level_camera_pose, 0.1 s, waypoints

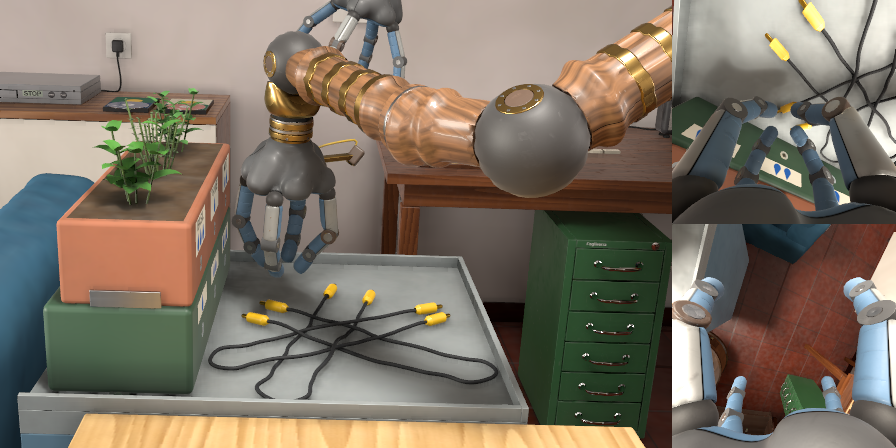R 21 220 1663, -31 95 10, 35 2 94, 195, tips 0 -110 179, 109 0 179, 0 109 179, -109 0 179. L -62 429 1213, -5 99 9, 97 7 -24, 34, tips 0 27 179, 27 0 179, 0 -27 179, -26 0 179. Camera 510, 1 30 96, 100 -3 0
R505555666469595510535502594195t500500500i500500500m500500500r500500500 L485607553495599509597507476034t500500500i500500500m500500500r500500500

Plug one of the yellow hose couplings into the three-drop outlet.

R505555666470595509534502594195 L485612553495599509597507476034
